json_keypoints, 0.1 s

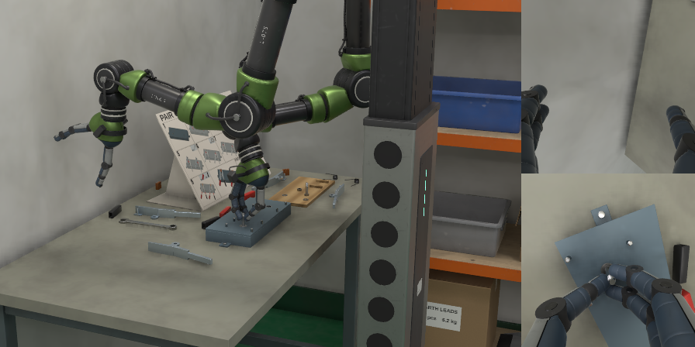R 268 28 862, 16 2 -99, 96 -25 15, 0, tips 0 -6 145, 12 10 147, -12 3 145. L 621 221 1022, 71 0 -71, -71 0 -71, 126, tips 0 75 145, 12 -74 147, -12 -74 147. Base. Camera -558 1832 1549, 38 -88 -28, -92 -40 0
{"right": {"points": [248.4, 24.6, 980.8, 258.4, 30.0, 860.9, 277.5, 25.0, 864.0], "thumb": [0.0, -6.0, 144.9], "index": [11.5, 9.5, 146.8], "middle": [-11.5, 3.0, 144.5]}, "left": {"points": [536.6, 221.1, 1107.1, 569.5, 221.6, 970.5, 673.0, 221.2, 1073.5], "thumb": [0.0, 75.2, 145.4], "index": [11.5, -74.1, 146.5], "middle": [-11.5, -74.1, 146.5]}, "base": [0.0, 0.0, 0.000]}

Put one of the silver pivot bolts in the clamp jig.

{"right": {"points": [248.3, 24.4, 980.4, 258.2, 29.9, 860.5, 277.6, 24.9, 863.6], "thumb": [0.0, -0.7, 142.7], "index": [11.5, -0.4, 142.4], "middle": [-11.5, 1.1, 143.4]}, "left": {"points": [536.6, 221.0, 1107.2, 569.4, 221.5, 970.6, 673.0, 221.1, 1073.6]}}
